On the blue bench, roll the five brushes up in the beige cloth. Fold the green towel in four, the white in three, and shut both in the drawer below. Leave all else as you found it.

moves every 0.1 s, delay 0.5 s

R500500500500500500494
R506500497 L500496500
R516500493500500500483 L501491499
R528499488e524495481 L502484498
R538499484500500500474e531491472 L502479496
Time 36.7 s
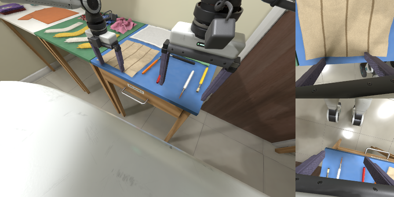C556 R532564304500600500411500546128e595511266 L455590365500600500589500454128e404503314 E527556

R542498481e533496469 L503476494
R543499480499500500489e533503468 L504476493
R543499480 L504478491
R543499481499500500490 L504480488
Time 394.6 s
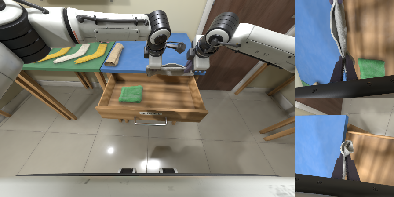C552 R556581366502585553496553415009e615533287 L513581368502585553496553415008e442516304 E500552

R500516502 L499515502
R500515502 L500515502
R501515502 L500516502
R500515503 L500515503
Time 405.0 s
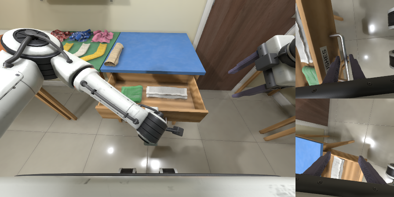C552 R591569327502591542496542410091e640530246 L508619306502590544496544410030e445528305 E500552

L500500500
hold
hold
hold
hold
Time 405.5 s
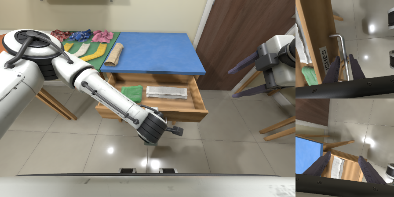C552 R591569327502591542496542410091e640530246 L508620306502590544496544410030e445528305 E500552

hold
L500499507
L501499513
L501499522
R500501501 L501499528
L501499530e494494500
L501499530
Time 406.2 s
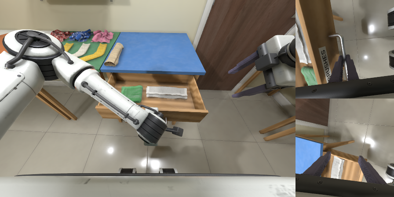C552 R591569327502591542496542410091e640530246 L508620306502590543496543410012e445528305 E500552

L501499530
L501499529
L501499530
L501499530
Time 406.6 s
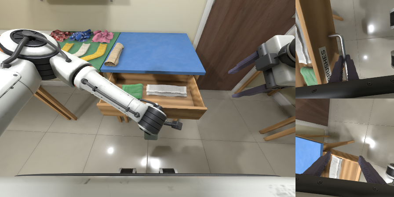C552 R591570327502591542496543410091e640530247 L509620313502591542496542409012e442527305 E500552

L501499530
L501499530
L501498530
L501498530
